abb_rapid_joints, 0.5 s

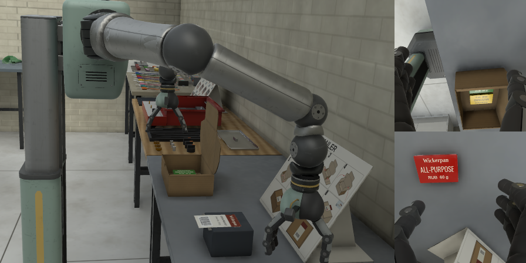R joints 96 66 -123 73 -64 11 -47, 499 -572 917, 0 1 -100, -82 57 0, 99, tips 0 -59 145, 23 57 147, 0 57 147, -23 57 147. L joints 102 92 -119 132 -74 -8 -62, 305 390 953, 0 -9 -100, 98 -18 1, 126, tips 0 76 145, 23 -74 147, 0 -74 147, -23 -74 147. Torso joints 828. Base. Camera 99 -1480 1415, 17 96 -24, 99 -16 5
T_ROB_R: MoveAbsJ [95.9,66.1,-123.0,72.5,-63.8,10.6,-46.8], vmax, fine, tool0;
T_ROB_R: g_MoveTo 99.0;
T_ROB_R: Set_thumb [0.0,-59.3,145.1];
T_ROB_R: Set_index [23.0,57.5,146.8];
T_ROB_R: Set_middle [0.0,57.5,146.8];
T_ROB_R: Set_ring [-23.0,57.5,146.8];
T_ROB_L: MoveAbsJ [101.7,92.5,-119.4,132.2,-73.8,-8.1,-62.4], vmax, fine, tool0;
T_ROB_L: g_MoveTo 126.1;
T_ROB_L: Set_thumb [0.0,75.8,144.9];
T_ROB_L: Set_index [23.0,-74.1,146.6];
T_ROB_L: Set_middle [0.0,-73.5,146.5];
T_ROB_L: Set_ring [-23.0,-73.7,146.7];
Set_torso [827.5];
Set_base [0.0,0.0,0.0];

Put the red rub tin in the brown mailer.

T_ROB_R: MoveAbsJ [89.1,57.5,-124.5,49.2,-60.9,21.8,-54.1], vmax, fine, tool0;
T_ROB_R: g_MoveTo 99.7;
T_ROB_R: Set_thumb [0.0,-59.7,145.1];
T_ROB_R: Set_index [23.0,57.8,146.7];
T_ROB_R: Set_middle [0.0,57.8,146.8];
T_ROB_R: Set_ring [-23.0,57.8,146.7];
T_ROB_L: MoveAbsJ [101.7,92.7,-119.4,132.3,-73.8,-8.1,-62.4], vmax, fine, tool0;
T_ROB_L: g_MoveTo 126.0;
T_ROB_L: Set_thumb [0.0,75.7,144.6];
T_ROB_L: Set_index [23.0,-73.7,147.1];
T_ROB_L: Set_middle [0.0,-73.3,146.9];
T_ROB_L: Set_ring [-23.0,-74.0,146.6];
